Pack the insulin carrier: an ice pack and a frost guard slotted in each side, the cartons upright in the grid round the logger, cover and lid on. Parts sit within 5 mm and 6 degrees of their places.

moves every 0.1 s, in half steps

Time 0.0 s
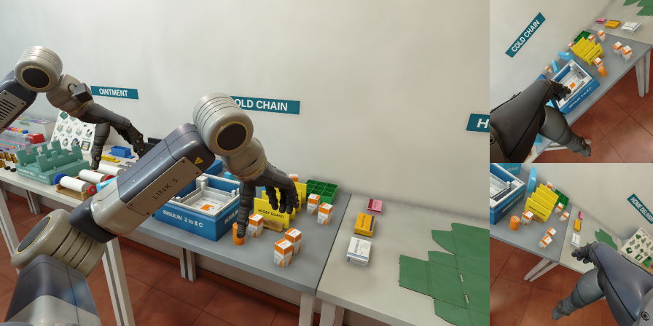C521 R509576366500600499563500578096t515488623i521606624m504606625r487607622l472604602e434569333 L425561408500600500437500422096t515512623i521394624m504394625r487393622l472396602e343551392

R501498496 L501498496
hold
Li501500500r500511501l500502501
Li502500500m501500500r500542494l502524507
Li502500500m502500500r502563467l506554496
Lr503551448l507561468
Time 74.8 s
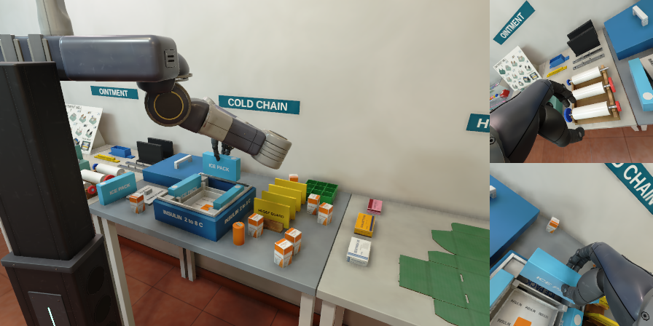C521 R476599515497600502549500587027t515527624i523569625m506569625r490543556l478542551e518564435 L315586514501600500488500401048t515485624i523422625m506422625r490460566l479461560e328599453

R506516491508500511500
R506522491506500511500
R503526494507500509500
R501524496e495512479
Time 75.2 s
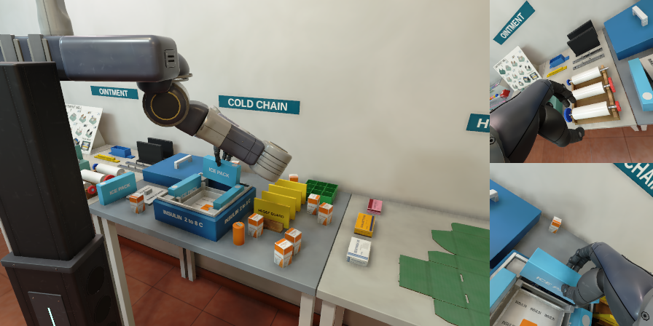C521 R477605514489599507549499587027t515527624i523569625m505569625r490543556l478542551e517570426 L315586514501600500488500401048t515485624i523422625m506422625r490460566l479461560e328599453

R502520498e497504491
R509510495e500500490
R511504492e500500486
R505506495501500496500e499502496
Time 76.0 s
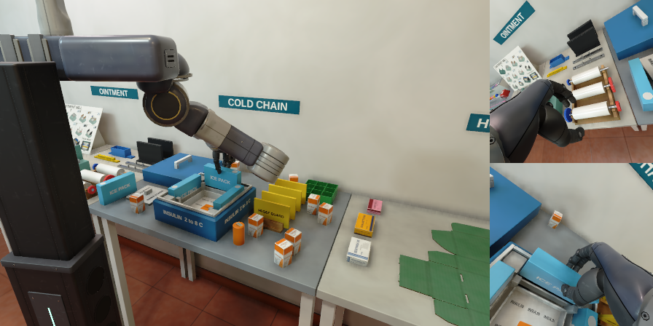C521 R476613514499600505549496587027t515527624i523569625m505569625r490543556l478542551e516572427 L315586514501600500488500401048t515485624i523422625m506422625r490460566l479461560e328599453

R493520503493500493500
R498526500
R498532498498500502500
R500526498
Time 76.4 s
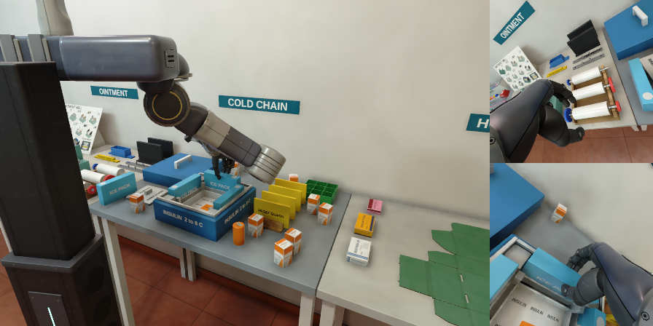C521 R476620514500600501550499587027t515527624i523569625m505569625r490543556l478542551e514573430 L315586514501600500488500401048t515485624i523422625m506422625r490460566l479461560e328599453

R500516498
hold
R498498498500500500500
hold
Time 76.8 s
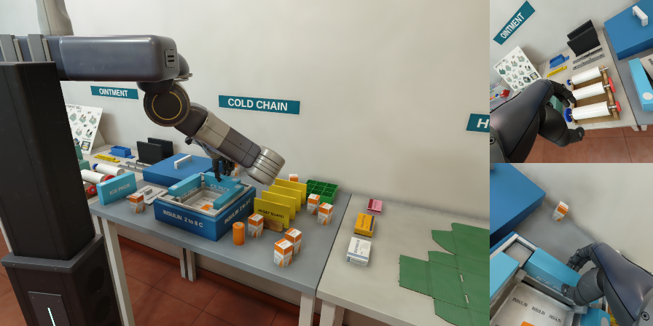C521 R476621515500600501549499587027t515527624i523569625m505569625r490543556l478542551e513574429 L315586514501600500488500401048t515485624i523422625m506422625r490460566l479461560e328599453

hold
R500502498t501523492i499488497m500488496
Rt500508498i500496499m500496499
R500500498t500499500i500501500m500501500
R498496498t500498500i500502500m500502500
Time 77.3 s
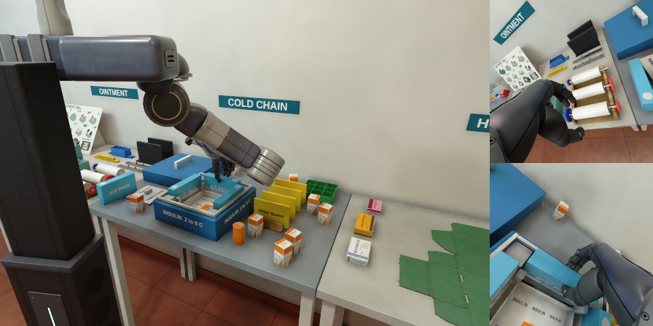C521 R476622515500600502549499587029t515525624i523570625m506569625r490543556l478542551e513575429 L315586514501600500488500401048t515485624i523422625m506422625r490460566l479461560e328599453

R498482498t500498500i500504500m500504500e506490511
R494464499500498500500t500497500i500504500m500504500
R472452499498488500500t500494500i500506500m500505500r500498504l501498503
R443450501498478500500i500503500m500503500l500499503
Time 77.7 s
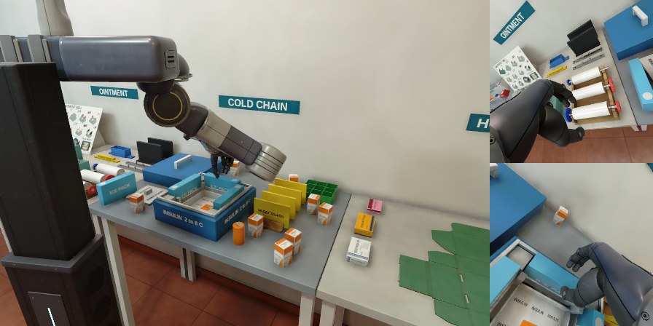C521 R474615515500600501546499589038t514522624i523575625m506575625r490543556l478541552e515572432 L315586514501600500488500401048t515485624i523422625m506422625r490460566l479461560e328599453

R422466504500470500500i500501500r500498507l500498505e494488548
R410486506500466500500r500500504l500499503e490492551
R404496505500464500500r500500504e483496554
R404500505500462500500t501499500m501500500r500500502l501500502e479498555
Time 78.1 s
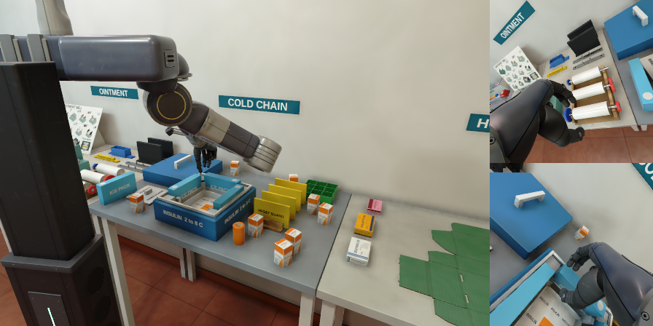C521 R455611516500600501523499597043t514519624i523576625m506576625r490541563l478540556e512570444 L315586514501600500488500401048t515485624i523422625m506422625r490460566l479461560e328599453

R404500505500462500500i501500500r500500502e475498557
R404498505500464502500r500500502e470496558
R406498505500464502500l500500502e468494558
R406498505502462500500r500499501e464492557
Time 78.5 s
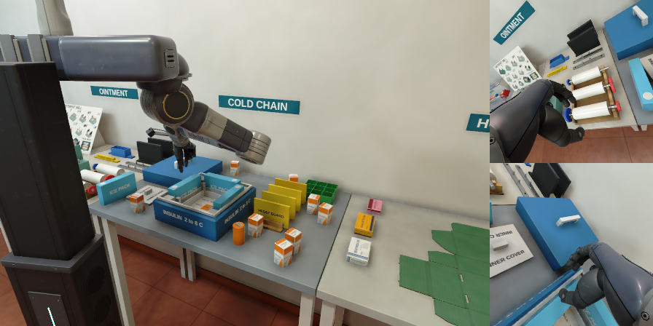C521 R433611518500600500494500600043t515518624i524576625m507576625r490541565l479540558e506569457 L315586514501600500488500401048t515485624i523422625m506422625r490460566l479461560e328599453

R404500505502462500500e460492556
R404500505500464500500e455492555
R406498505500464502500e453488553
R406498505500464502500t500499500i500501500m500501500e451484551
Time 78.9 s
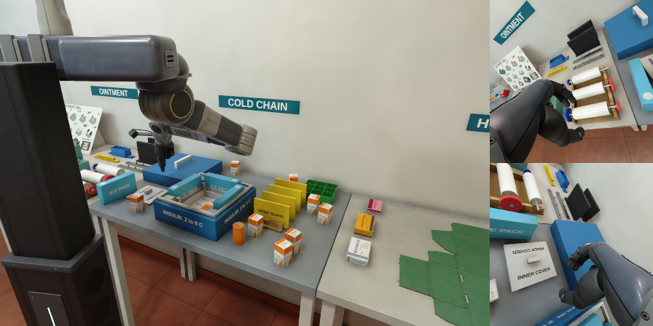C521 R412611520500600500466500594043t515518624i524576625m507576625r490540566l478539560e496567469 L315586514501600500488500401048t515485624i523422625m506422625r490460566l479461560e328599453

R406498505500464500500e445486550
R406498505502462500500e444484548
R406498505502462502500e440482543
R406498505500464502500e437480540
